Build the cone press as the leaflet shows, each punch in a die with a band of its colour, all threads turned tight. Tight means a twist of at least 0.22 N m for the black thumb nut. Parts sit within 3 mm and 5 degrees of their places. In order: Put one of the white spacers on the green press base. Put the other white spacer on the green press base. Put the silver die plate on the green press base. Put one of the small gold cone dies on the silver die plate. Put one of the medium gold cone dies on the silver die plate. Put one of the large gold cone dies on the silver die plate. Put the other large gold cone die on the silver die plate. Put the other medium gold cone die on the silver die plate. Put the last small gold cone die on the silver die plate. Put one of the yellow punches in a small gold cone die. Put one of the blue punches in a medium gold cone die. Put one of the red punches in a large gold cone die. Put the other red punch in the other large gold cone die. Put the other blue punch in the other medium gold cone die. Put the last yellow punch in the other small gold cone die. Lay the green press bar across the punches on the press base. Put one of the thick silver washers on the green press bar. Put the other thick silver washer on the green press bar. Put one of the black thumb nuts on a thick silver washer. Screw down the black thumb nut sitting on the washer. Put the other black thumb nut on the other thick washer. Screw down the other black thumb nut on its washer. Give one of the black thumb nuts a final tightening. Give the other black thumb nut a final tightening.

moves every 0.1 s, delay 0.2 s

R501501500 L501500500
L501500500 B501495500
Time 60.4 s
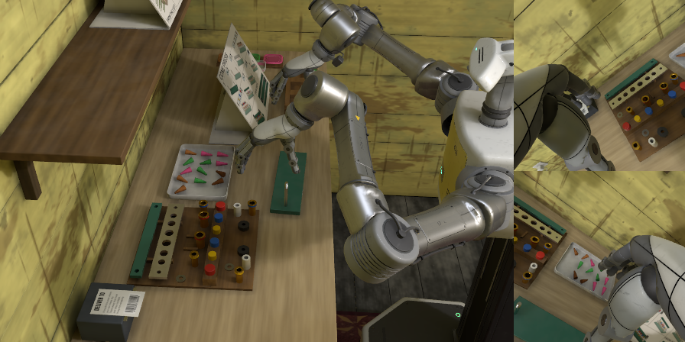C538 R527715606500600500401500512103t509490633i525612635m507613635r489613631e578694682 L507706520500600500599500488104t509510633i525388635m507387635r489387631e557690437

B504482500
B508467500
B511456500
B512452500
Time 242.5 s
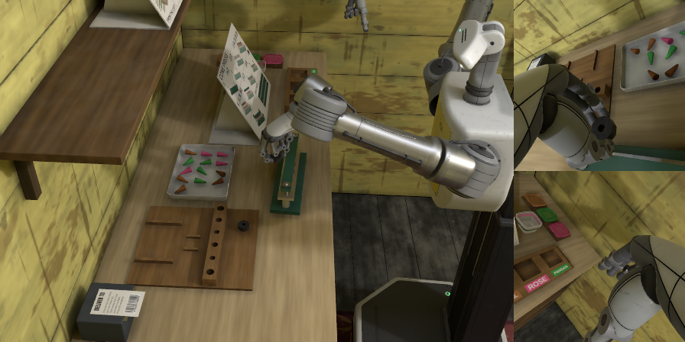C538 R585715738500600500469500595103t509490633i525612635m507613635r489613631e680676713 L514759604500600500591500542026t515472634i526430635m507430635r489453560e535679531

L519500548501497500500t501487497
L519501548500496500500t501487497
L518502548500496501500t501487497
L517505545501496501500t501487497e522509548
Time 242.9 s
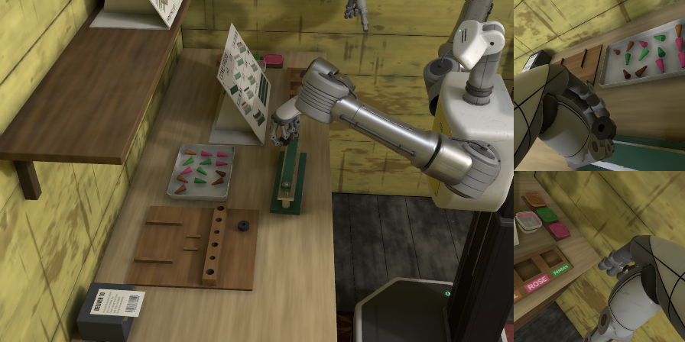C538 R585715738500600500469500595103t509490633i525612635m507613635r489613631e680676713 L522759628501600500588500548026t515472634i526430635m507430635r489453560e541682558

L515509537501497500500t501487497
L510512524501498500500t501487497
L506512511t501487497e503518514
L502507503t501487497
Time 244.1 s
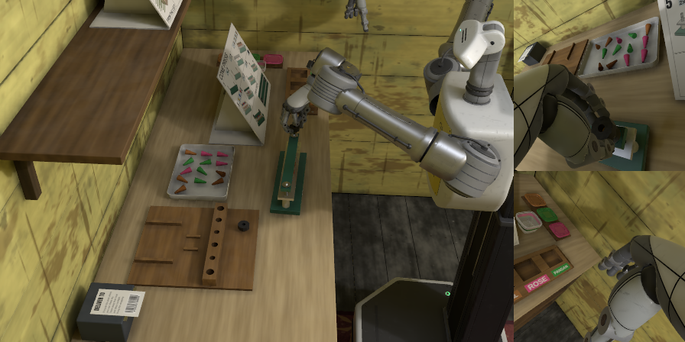C538 R585715738500600500469500595103t509490633i525612635m507613635r489613631e680676713 L529765648500600500585500553026t515472634i526430635m507430635r489453560e548691576

Lt501487497
Lt501487497
Lt501487497
Lt501487497
L501501499500505500500t501487497
L501501499500518500500t501487497
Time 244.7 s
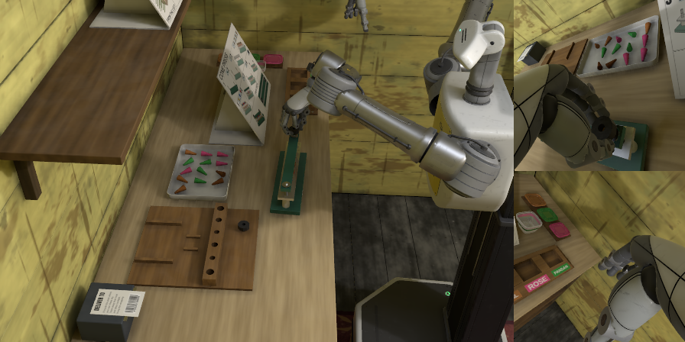C538 R585715738500600500469500595103t509490633i525612635m507613635r489613631e680676713 L529766648500600500585500553026t515472634i526430635m507430635r489453560e548691576

L501501498500533500500t501488497
L501501498500545500500t501488497
L501501498500551500500t501488497e480493459
L501501498501554499500t501488497
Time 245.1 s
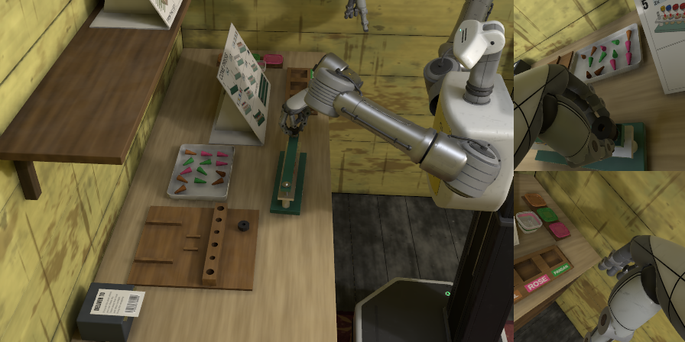C538 R585715738500600500469500595103t509490633i525612635m507613635r489613631e680676713 L529766648499600499598501522026t515472634i526430635m507430635r489453560e542689566

L501501498501554499500t501488497e481501453
L501501498501554499500t501488497
L501501498501554500500t501488497e487505460
L501501497501554499500t501488497
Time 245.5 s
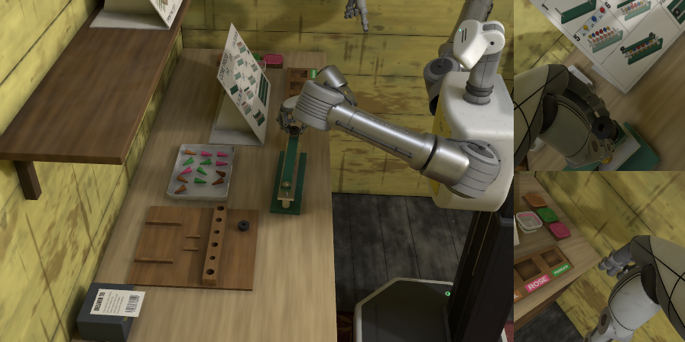C538 R585715738500600500469500595103t509490633i525612635m507613635r489613631e680676713 L529766648499600499585500447026t515471634i526429635m507430635r489453560e535689547

L501502497500551499500t501488498
L501501498500544499500t500489498m500507498
L501501498501533499500t500489498i499509498e506484504
L501501498501516499500t500489497m500508497
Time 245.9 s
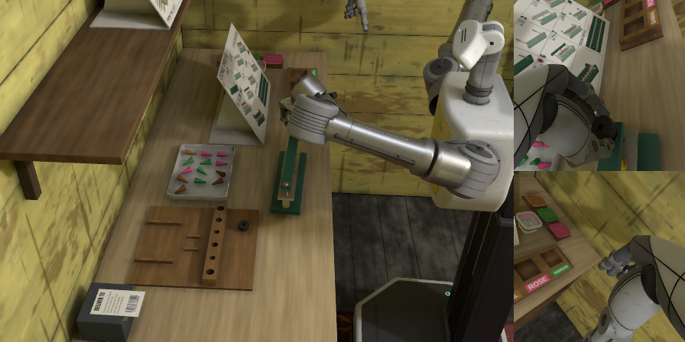C538 R585715738500600500469500595103t509490633i525612635m507613635r489613631e681676713 L529766648499600499533500406026t515471633i526429635m507429635r489453560e533688539

L501501498501505500500t500489497
Lt500489497
Lt501489497
Lt500493499i499505499m500504499
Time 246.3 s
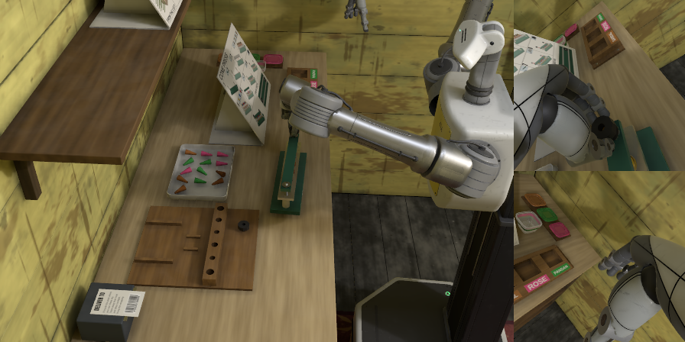C538 R585715738500600500469500595103t509490633i525612635m507613635r489613631e680676713 L529766648499600501503501400026t515471634i526429636m507429635r489453560e534684540

L501501498499500499500t500499500i500501500m500501500
L501501498499501499500t500501500i500499500m500499500
L502501498500500500500
L501501498500494500500t500501500i500499500m500499500e500500500
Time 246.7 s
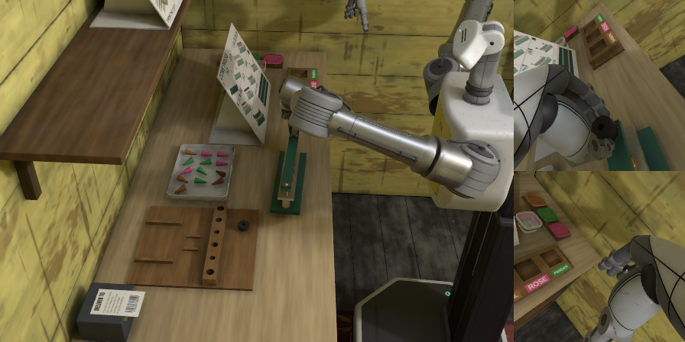C538 R585715738500600500469500595103t509490633i525612635m507613635r489613631e680676713 L529766648500600501502501400027t515472634i526428636m507428636r489453560e534685540

L501501498499481500500t500501500e499503500
L502502499499467500500t499503500i500497500m500497500
L502501500500455500500m500498499
L501500500501448500500t500501500
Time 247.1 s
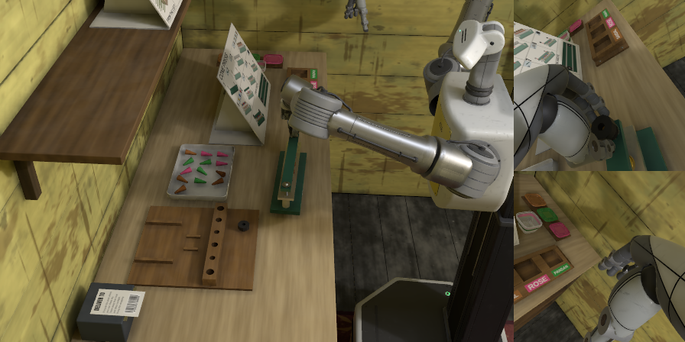C538 R585715738500600500469500595103t509490633i525612635m507613635r489613631e680676713 L529766647500600500514500401030t515473634i526426636m507426636r489453560e534685539

L501499501501445501500m500500499e508500532
L502500501500445501500i500499499m500499500r500502504
L502500501500445501500t500501500r500501505e519493548
L502501500499446500500i499499500r500501506
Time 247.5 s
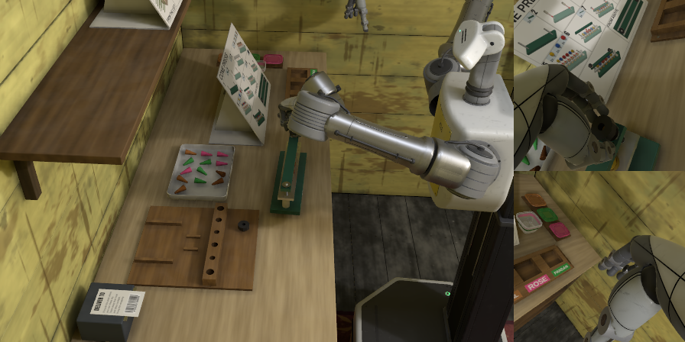C538 R585715738500600500469500595103t509490633i525612635m507613635r489613631e680676713 L529766647501600500575500434034t514475634i526424636m507424635r489453560e534689546

L501500499499446500500r500501506e525499551
L501500499499449500500r500501505
L502500499498456501500r500502504
L503500499498467500500
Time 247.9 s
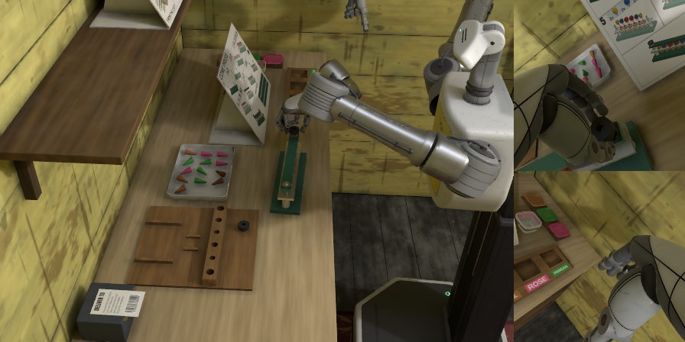C538 R585715738500600500469500595103t509490633i525612635m507613635r489613631e680676713 L529766648500600502599499517036t514475634i525423636m507423635r489455568e544688569

L502501498499482500500
Lr500500501
hold
L502500499
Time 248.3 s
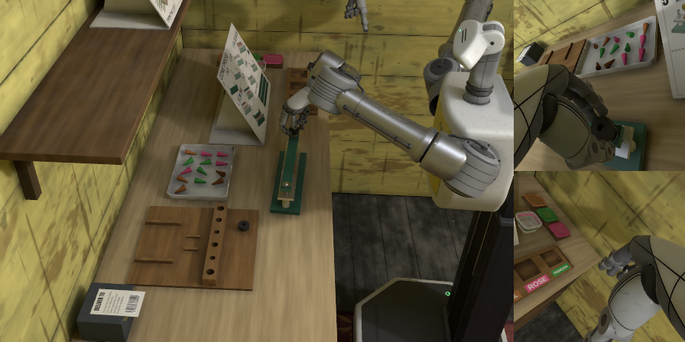C538 R585715738500600500469500595103t509490633i525612635m507613635r489613631e680676713 L529766648500600500584500554036t514475634i525423636m507423635r489457571e548691576

hold
hold
hold
L501500499
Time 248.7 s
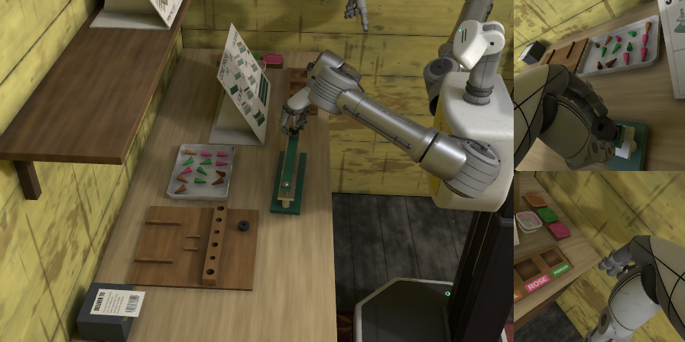C538 R585715738500600500469500595103t509490633i525612635m507613635r489613631e680676713 L529766648500600500585500553036t514475634i525423636m507423635r489457571e548691576

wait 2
L501501499
Le498508501
Le492523498
Le490531497
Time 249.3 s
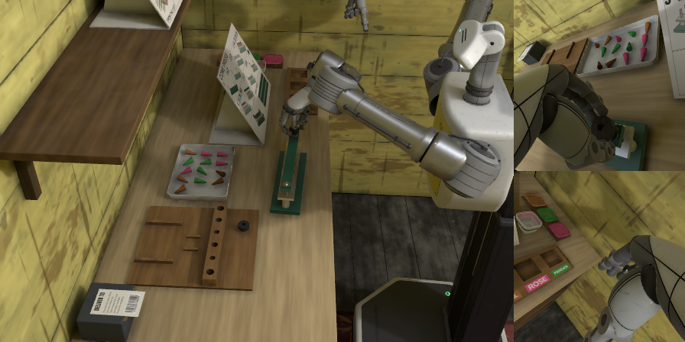C538 R585715738500600500469500595103t509490633i525612635m507613635r489613631e680676713 L529766648500600500585500553036t514475634i525423636m507423635r489457572e548691576

Le491533496
Le495525499
hold
hold
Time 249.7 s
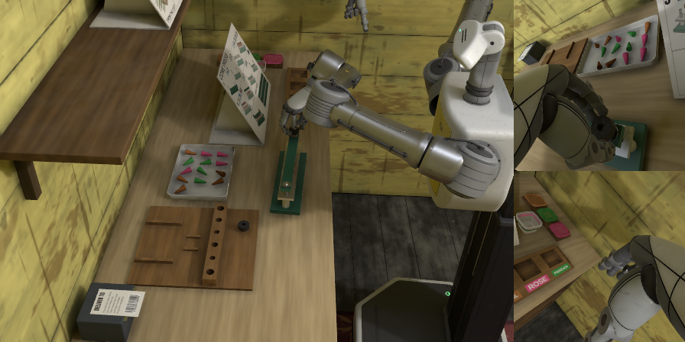C538 R585715738500600500469500595103t509490633i525612635m507613635r489613631e680676713 L529766648500600500585500553036t514475634i525423636m507423635r489457572e544702574

hold
L501500499
Li500502500
L500501498500501500500t500497501i500505500m500503501
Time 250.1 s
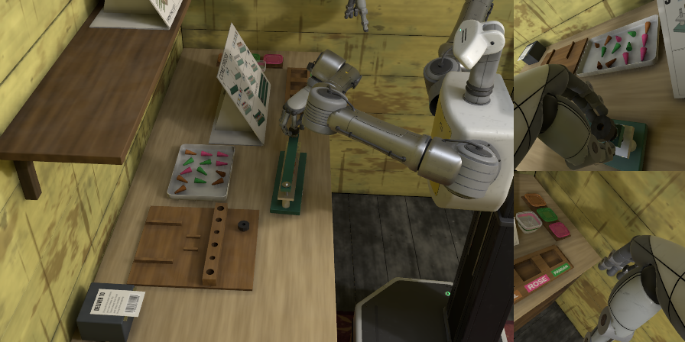C538 R585715738500600500469500595103t509490633i525612635m507613635r489613631e680676713 L529766648500600500585500553036t514475634i525423636m507423635r489457572e544705574

L500501498500502500500t501496501i500506500m500504501e501494500
L500501498500503500500t501496500i500506500m500505500e502488500
L501500498500504500500t501494500i500501500m500506500e502486499
L501500499500513500500t500499500m500506500e500478493
L501500499500525500500t500495499i500504499m500502499e495477484
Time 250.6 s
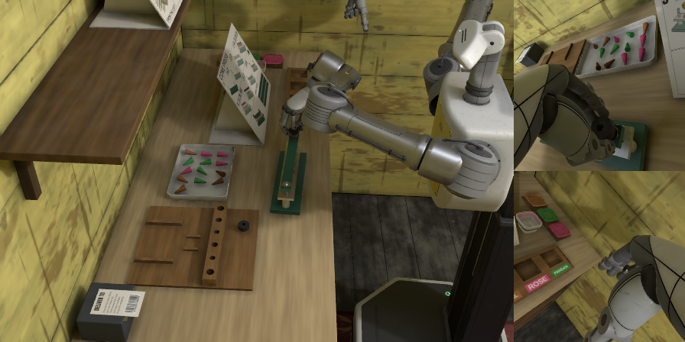C538 R585715738500600500469500595103t509490633i525612635m507613635r489613631e680676713 L529767648500600500586500550028t515472635i525428636m507427636r489457572e544701573

L501500498501538500500t501491497i499508498m500504497r500500497e488481473
L501501498501547499500t501490497i500507498
L501500498500552499500t501490497m500505498r500500497
L501500498500554500500t501489497i499507498r500500497
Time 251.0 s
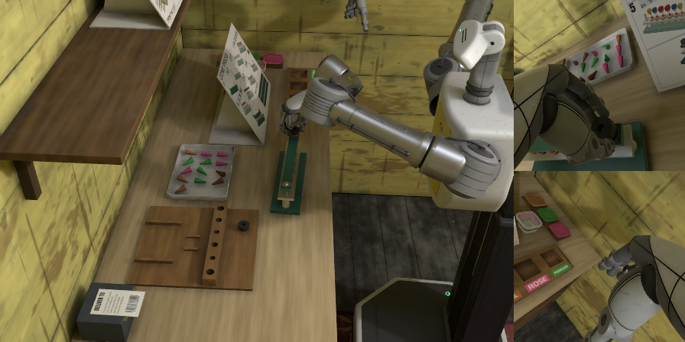C538 R585715738500600500469500595103t509490633i525612635m507613635r489613631e680676713 L529767648500600500598500519027t515471634i526428636m507428636r489457571e541694567

L501500498501554500500t501488497m500506498r500500497
L501500498501553499500t501486497i498508498m500507498r500500497
L501500498501553499500t501486497i499509498r500500497
L501500498501552499500t501487497r500499497
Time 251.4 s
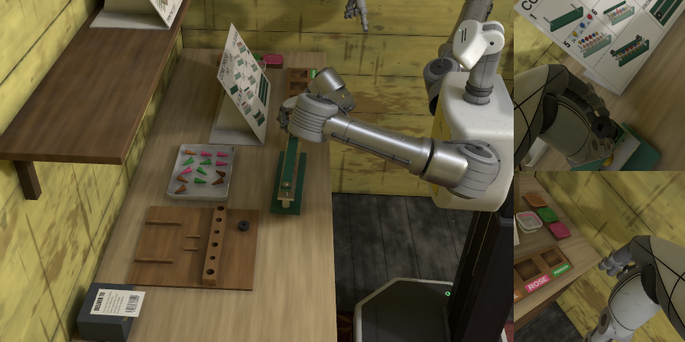C538 R585715738500600500469500595103t509490633i525612635m507613635r489613631e680676713 L529767648500600499578500437026t515470634i526428635m507428635r489457566e532696544

L501500498501548499500t501487497r500499497
L500500499501542499500t501488497r500499497
L500500499501538499500t501488497r500499498e500504504
L500500499500539499500t501487496
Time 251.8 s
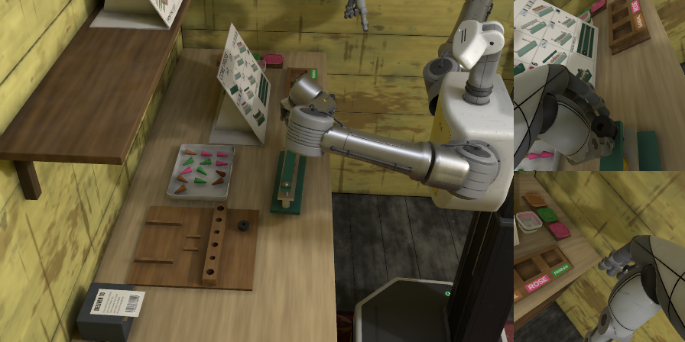C538 R585715738500600500469500595103t509490633i525612635m507613635r489613631e681676713 L529767648499600499523499403025t515469634i526428636m507428635r489456563e531695537

L501500499500542499500t501487496r500498499
L501500499500545500500t501487497i498509498
L501500498500549500500t501487497
L501500498499550500500t501487497
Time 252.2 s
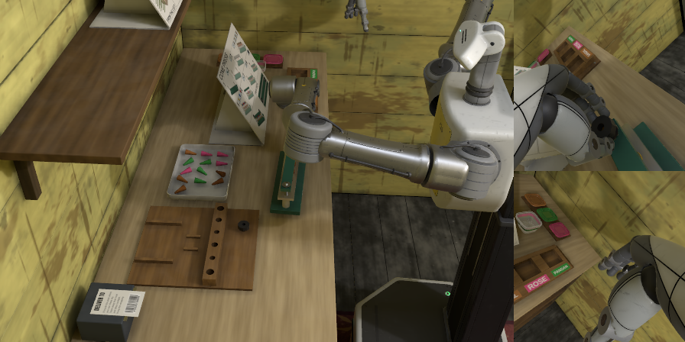C538 R585715738500600500469500595103t509490633i525612635m507613635r489613631e680676713 L529767648500600500466500406025t515470634i526428636m507428635r489455561e530703539

L501500499499544499500t501487496e518512553
L501500498499533499500t501487496
L502500498499517500500t501486496
Lt501486497
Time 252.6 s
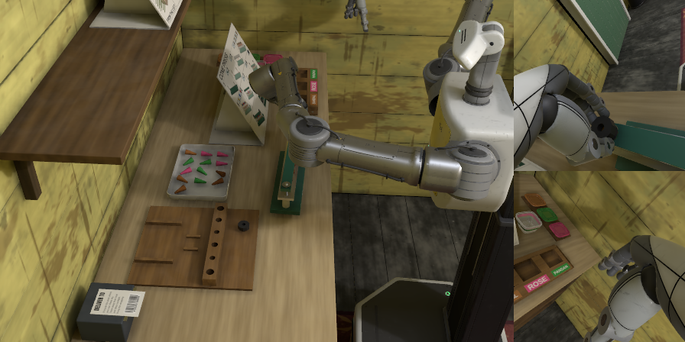C538 R585715738500600500469500595103t509490633i525612635m507613635r489613631e680676713 L529767648500600501414501448025t515470634i526428636m507429635r489453560e534715556

L501500498500501501500t501486497
Lt501486497
Lt501486496
Lt501491498i499505499m500504499
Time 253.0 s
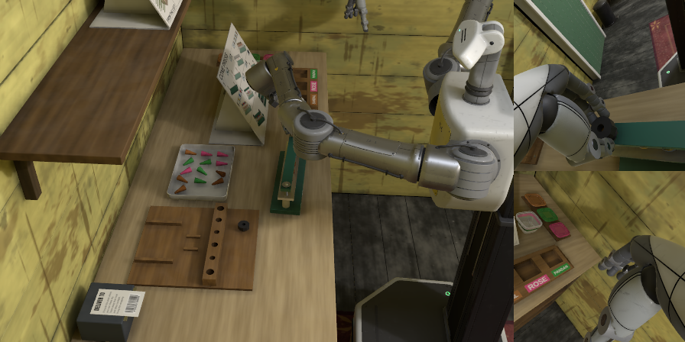C538 R585715738500600500469500595103t509490633i525612635m507613635r489613631e680676713 L529767648501600501407501462025t515471634i526429636m507429635r489453560e536715561

L501500498499501500500t500498500i500501500m500501500
Lt500501500i500499500m500499500
hold
L501501498500494501500t500501500i500499500m500499500
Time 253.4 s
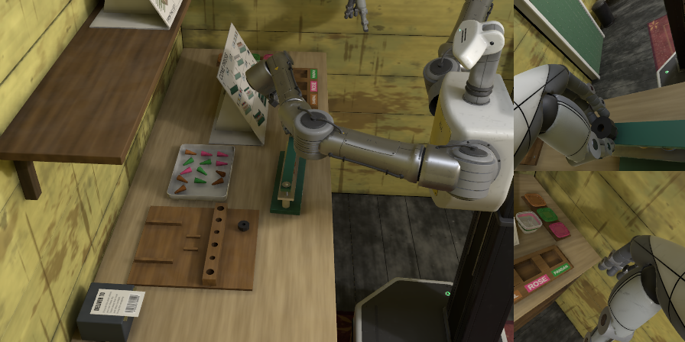C538 R585715738500600500469500595103t509490633i525612635m507613635r489613631e680676713 L529767648500600500407500463027t515472634i526428636m507428636r489453560e536715562

L501500498500479501500i500499500m500499500e490496477
L501500498501464500500t499504500i500496500m500495500
L501500498501451500500e484482452
L502500499501447500500i500496500r500501502
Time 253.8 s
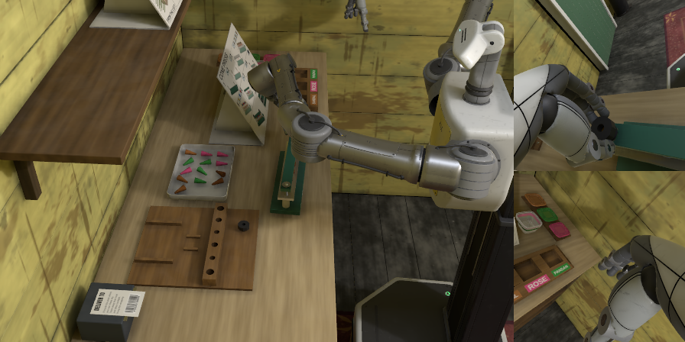C538 R585715738500600500469500595103t509490633i525612635m507613635r489613631e680676713 L529767648499600499416499445030t515473635i526427636m507427636r489453560e535714557

L503499499501452500500t500500499i500499500m500499500r500502505e498453469
L503500500502459500500t500499500r500503507
L501500500502462500500t500499500r500502507
L501500499501464500500r500501506e514450505
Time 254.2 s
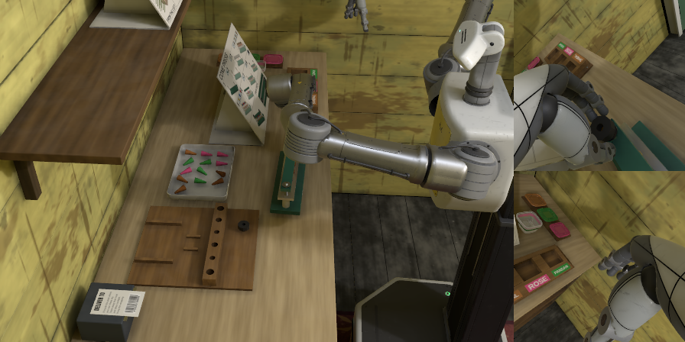C538 R585715738500600500469500595103t509490633i525612635m507613635r489613631e681677713 L529767648500600499478499402037t514476634i526423636m507423636r489456565e531697539

L502500498501466500500
L503500498501466500500
L502501499501459500500r500500501
L501501500500449501500e502508519
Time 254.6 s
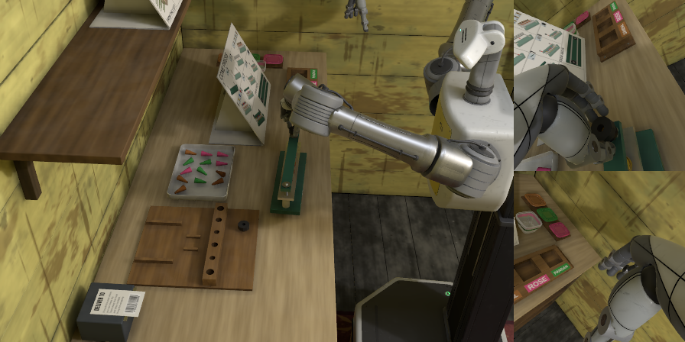C538 R585715738500600500469500595103t509490633i525612635m507613635r489613631e680676713 L529767648501600499529499404036t514475634i526423636m507423636r489457571e534685540

L502500500500443501500e510500536
L503499501500441501500
L502500500500441501500e521494551
L501501499499441501500
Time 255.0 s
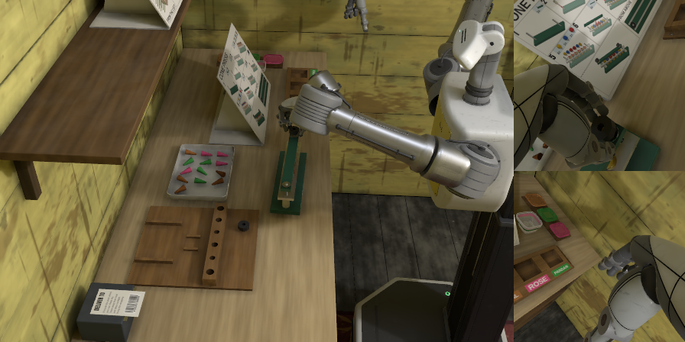C538 R585715738500600500469500595103t509490633i525612635m507613635r489613631e680676713 L529767648501600500583499444036t514475634i526423636m507423636r489457571e535687547

L501501499499446501500e525501550
L502501499499455500500
L503500499499471500500
hold
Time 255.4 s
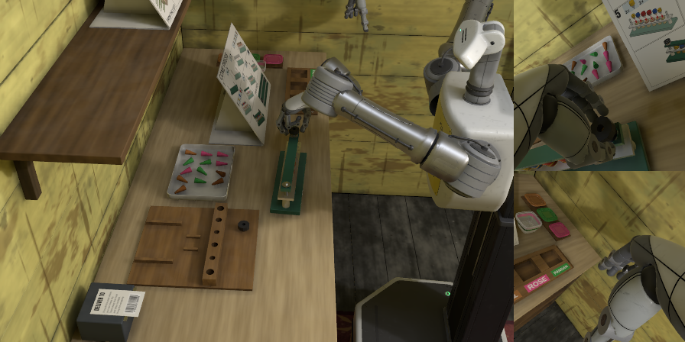C538 R585715738500600500469500595103t509490633i525612635m507613635r489613631e680676713 L529767648500600501598500521036t514475634i526423636m507423636r489457571e543686566

hold
L501500498499500500500
hold
hold
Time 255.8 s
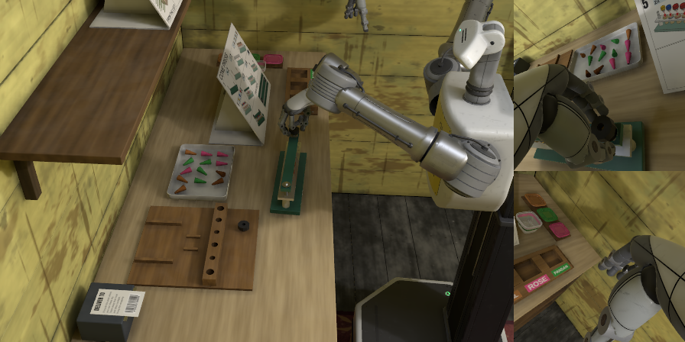C538 R585715738500600500469500595103t509490633i525612635m507613635r489613631e680676713 L529767648500600501593500538036t514475634i526423636m507423636r489457571e547688573

Le497510500
L501501499e490525496
Le487536494
Le489539496
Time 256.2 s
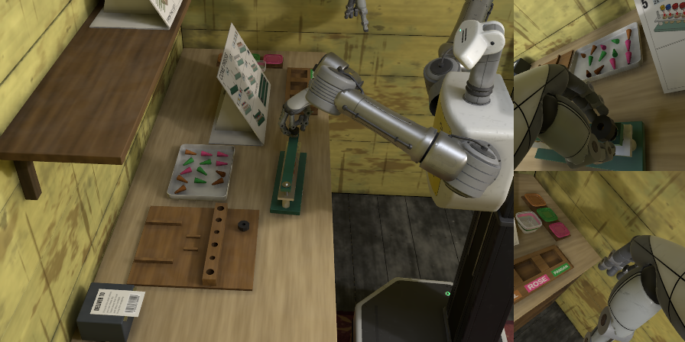C538 R585715738500600500469500595103t509490633i525612635m507613635r489613631e680676713 L530766648500600500593500538036t514475634i526423636m507423636r489457571e545692572

Le492541498
Le495534498
hold
hold
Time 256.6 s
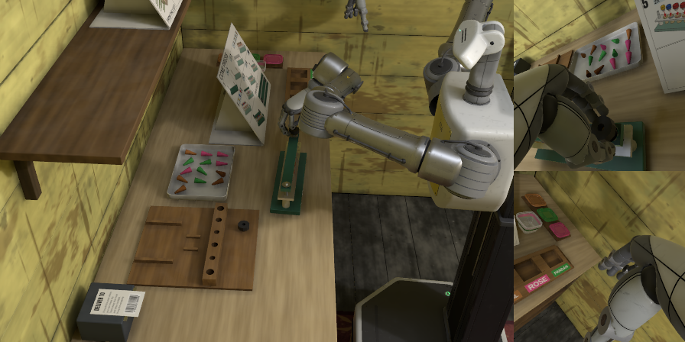C538 R585715738500600500469500595103t509490633i525612635m507613635r489613631e680676713 L529767648500600500593500538036t514475634i526423636m507423636r489457571e541705570

hold
L500501499500501500500t500498500i500504500m500502500
L499501498500502500500t501495500i500507500m500506500e501492501
L500500498500503500500t501495500i500507500e501487500
L501499499500506500500t501495500i500507499m500506499e500485497
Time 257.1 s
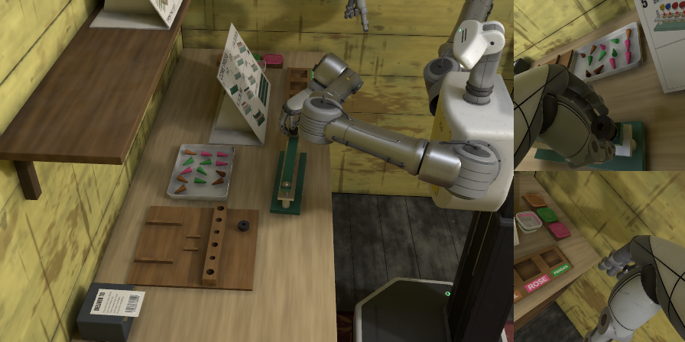C538 R585715738500600500469500595103t509490633i525612635m507613635r489613631e680676713 L529767648500600500593500537034t514474634i526425636m507424636r489457571e541708569

L501500499500518500500t500499500i499503499m500501499e497476489
L501500499501531500500t500494498i499506498m500504498r500500499
L502500498501544500500t501489497i498508498m500506498r500500497e485487465
L502500498500552500500t501485496i499509498m500508498e481499455
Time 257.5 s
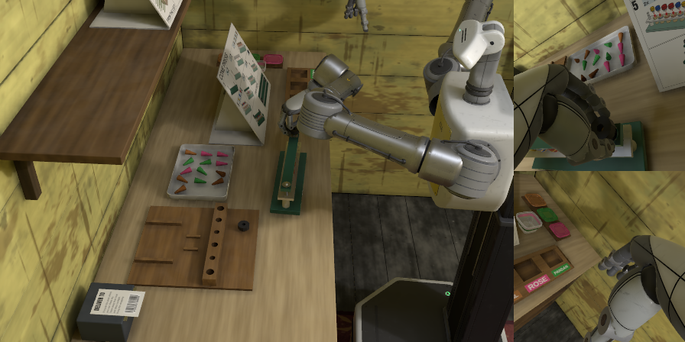C538 R585715738500600500469500595103t509490633i525612635m507613635r489613631e680676713 L529767648500600499597500525027t515472635i526429636m507428636r489457571e540703567

L501500498500556500500t501486497r500500497
L501500498501557499500t501487497r500500497
L501500498501557499500t501486496m500507497r500500497
L501500498501556499500t501487496r500500497e493499467
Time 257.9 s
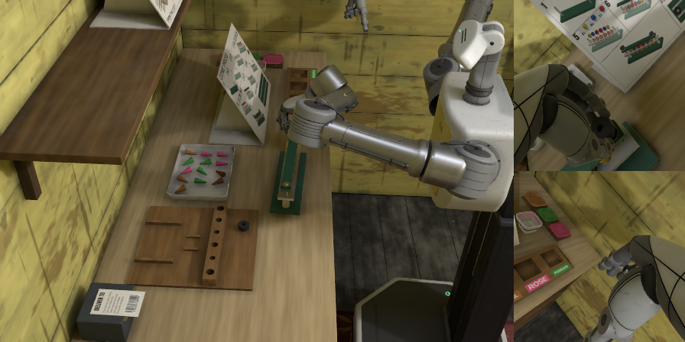C538 R585715738500600500469500595103t509490633i525612635m507613635r489613631e680676713 L529767648500600499590500456025t515471634i526430636m507428636r489457568e533701550

L501500498501550499500t501487496r500499497e498488480
L501501498501542499500t501487497r500499497e504472496
L500500498501538499500t501487497r500499497e506472505
L499500498500537500500t500487497
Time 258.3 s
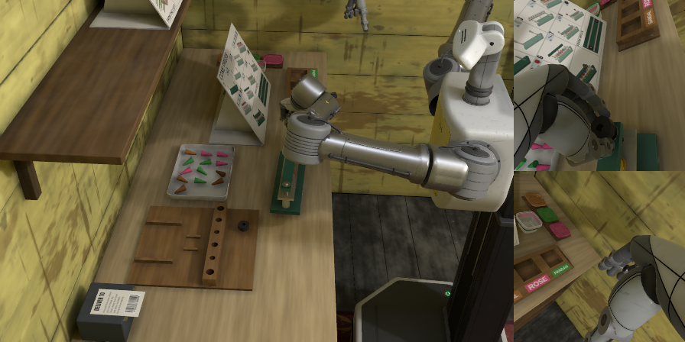C538 R585715738500600500469500595103t509490633i525612635m507613635r489613631e680676713 L529767648500600499532499405025t515470634i527430636m507428635r489456564e530700536

L500500499500538500500t500487497r500499498
L500500498500541499500t500487497
L500500498500548499500t500487497r500498499
L500500499500554499500t500487497
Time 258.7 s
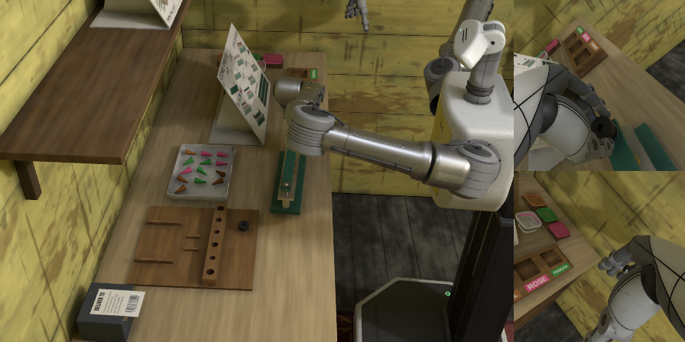C538 R585715738500600500469500595103t509490633i525612635m507613635r489613631e680676713 L529767648499600499477499403025t515470634i527430636m507428635r489455561e531698538

L500500499500557499500t500488497i498510497e518523561
L501500499499555499500t500488497
L501500499499549500500t500488497e533499566
L501500499499538500500t500488496e533490559
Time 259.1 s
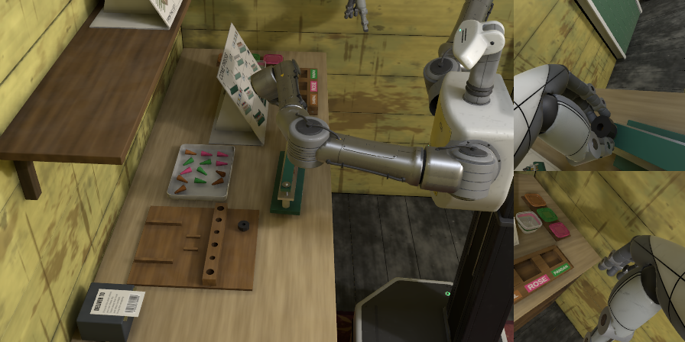C538 R585715738500600500469500595103t509490633i525612635m507613635r489613631e680676713 L529767648500600501412500452025t515469634i527429636m507427635r489453560e536714561

L501500499499522500500t500488497
Lt500488497
Lt500488497
L501500498t500488497
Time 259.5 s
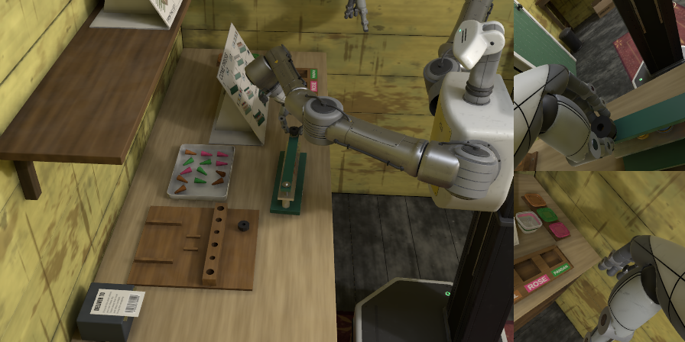C538 R585715738500600500469500595103t509490633i525612635m507613635r489613631e680676713 L529767648500600500400500496025t515470634i527429636m507428635r489453560e544712575

Lt500488497
Lt500488497
Lt500488497
Lt500488497e503505503
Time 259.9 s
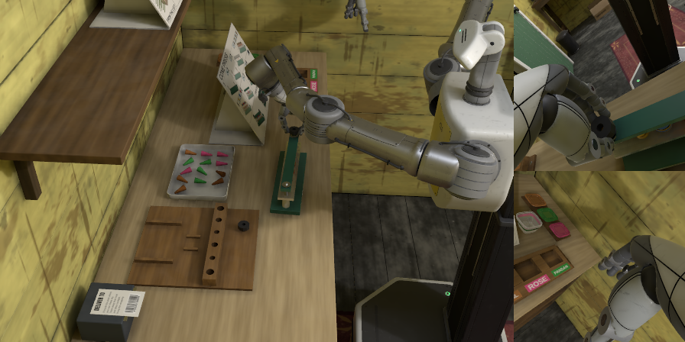C538 R585715738500600500469500595103t509490633i525612635m507613635r489613631e680676713 L529767648500600500400500496025t515470634i527430636m507428635r489453560e544712575

Lt500488497e502512503
Lt500488497e503516503
Lt500491498i498507498m500506498e504516505
L501500498500501500500t500497499i499502499m500502499
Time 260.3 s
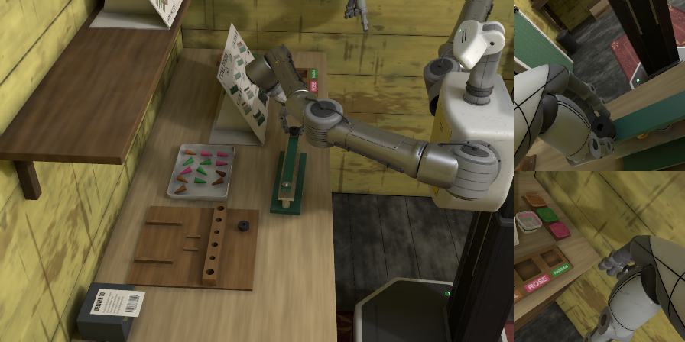C538 R585715738500600500469500595103t509490633i525612635m507613635r489613631e680676713 L529767648500600500400500496025t515470634i527429636m507428635r489453560e544717575

L501500499500502500500t500501500i500499500m500499500
Le504492506
L502500499500497500500t500501500e499490499
L502500498500484500500t500501500i500499500m500499500e487492481
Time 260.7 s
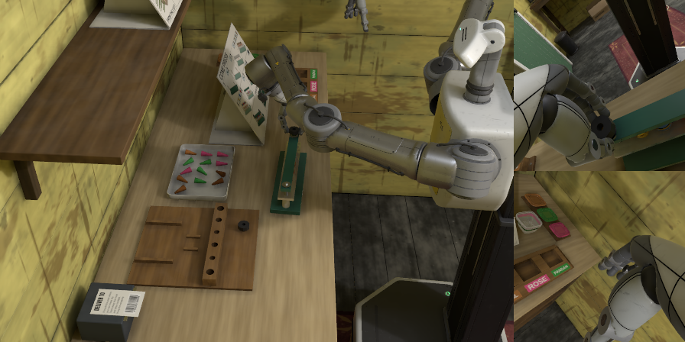C538 R585715738500600500469500595103t509490633i525612635m507613635r489613631e680675713 L529767648500600500400500498028t515471634i527428636m507426635r489453560e544719575

L502500498500470500500t500503500i500497500m500497500
L501500497500457500500t499504500i500496500
L501500497501447500500i500497500e472502437
Re498500501 L502500497501443499500t500501500i499497500r500502504e478500438
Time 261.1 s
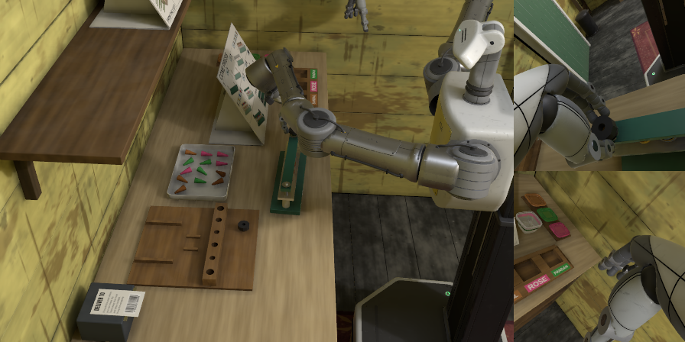C538 R585715738500600500469500595103t509490633i525612635m507613635r489613631e680676713 L529767648499600499408498460033t515474634i527425636m507424635r489453560e536718561

L503500498501443499500i499499499r500501506
L503499499502447500500r500501506
L503501499502451500500i499501500r500501506
L503500499502453500500r500502505e498479483
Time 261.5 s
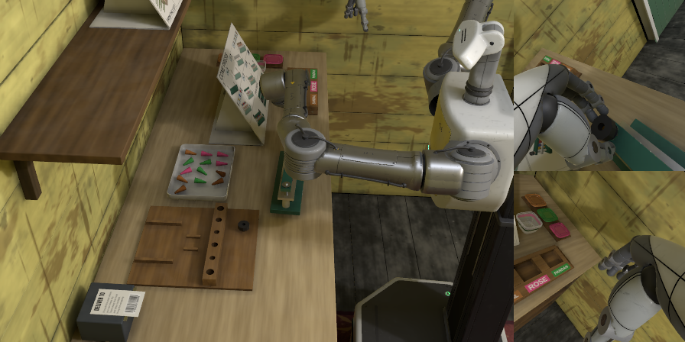C538 R585715738500600500469500595103t509490633i525612635m507613635r489613631e681676713 L529767648499600498458498409036t514475634i526423636m507423635r489455565e530716543

L503500500502454500500
L502500500502454500500r500501502
L502501500501450500500e502505515
L501501500501445501500
